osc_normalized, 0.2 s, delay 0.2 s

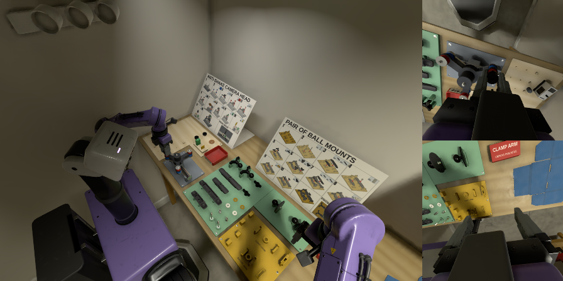R 401 -409 228, 0 0 -100, 0 -100 0, 94. L 305 281 113, 0 0 -100, -11 99 0, 25. Base. Camera 102 -371 811, 42 57 -70, 79 -61 -2

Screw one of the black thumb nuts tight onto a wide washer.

[0.000, 0.000, 0.000, 0.000, 0.000, 0.000, -1.00, -0.002, -0.002, -0.001, 0.001, 0.000, -0.655, 0.58, 0.000, 0.000, 0.000]
